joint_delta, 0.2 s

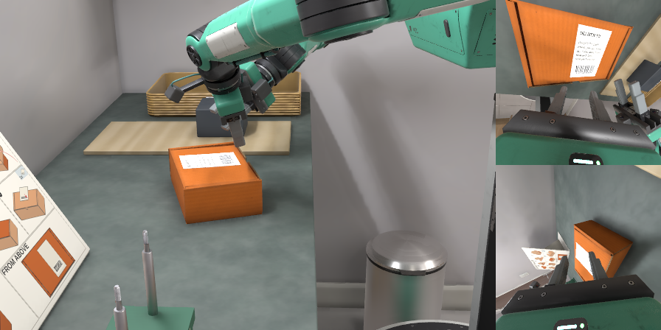R joints 26 54 -58 130 5 -49 145, 522 -159 133, 76 38 -53, -48 -22 -85, 40. L joints 87 24 -106 97 -73 55 -115, 512 -27 141, -22 -40 -89, 5 -92 40, 45. Torso joints 725. Base. Camera 679 1111 518, -15 -92 -36, -98 17 -3

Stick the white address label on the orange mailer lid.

R577529488525659423451500 L528560502541524521476500 T499 B500500500
